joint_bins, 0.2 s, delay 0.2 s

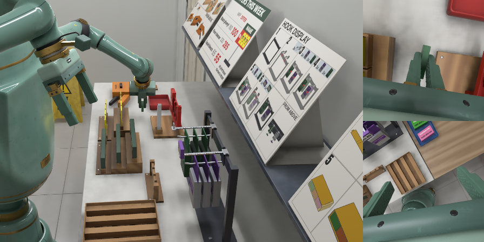R joints 154 59 -108 126 -105 109 -151, 383 -249 454, 42 1 -91, 1 -100 0, 110. L joints 98 95 -120 96 89 -81 137, 293 646 74, -8 33 -94, 97 24 0, 10. Torso joints 362. Base. Camera 731 -1087 856, -13 89 -43, 98 17 4

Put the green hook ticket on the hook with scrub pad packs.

128 128 128 128 128 128 128 255 131 135 147 136 142 101 132 15 128 128 128 128
